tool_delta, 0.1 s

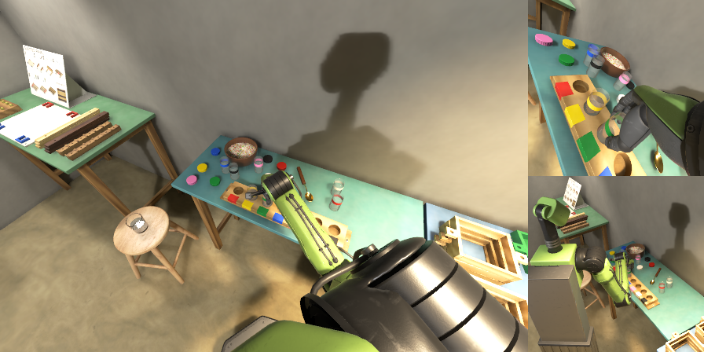R 12 632 448, 0 100 0, -11 0 99, 32, tips 15 21 124, 24 68 125, 6 68 126, -10 43 55. Base. Head -30 49. Camera 702, 0 75 66, 100 0 0

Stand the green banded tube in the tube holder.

R500499511500500499485t501519495i499492498m500491497r500500500 B500500500 E500500
